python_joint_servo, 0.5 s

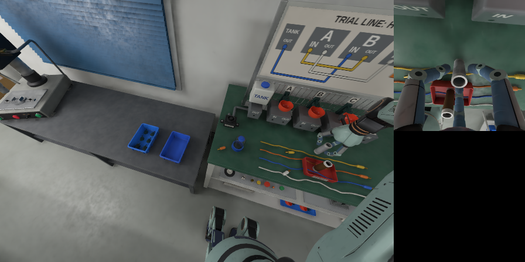R joints 27 38 78 6 54 85, 505 -265 60, 0 0 -100, -43 -90 0, 39, tips 0 -28 146, 24 14 146, -24 14 147. Torso joints 192. Base. Camera 43 231 647, 51 17 -84, 31 -95 0
arm.servo_j([0.469, 0.662, 1.366, 0.105, 0.951, 1.491])
arm.gripper.move(0.039)
arm.move_thumb(0.000, -0.028, 0.146)
arm.move_index(0.024, 0.014, 0.146)
arm.move_middle(-0.024, 0.014, 0.147)
torso.move(0.192)
base.move(0.000, 0.000, 0.000)

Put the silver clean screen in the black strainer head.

arm.servo_j([0.470, 0.662, 1.366, 0.105, 0.949, 1.490])
arm.gripper.move(0.024)
arm.move_thumb(0.000, -0.020, 0.146)
arm.move_index(0.016, 0.009, 0.147)
arm.move_middle(-0.017, 0.009, 0.147)
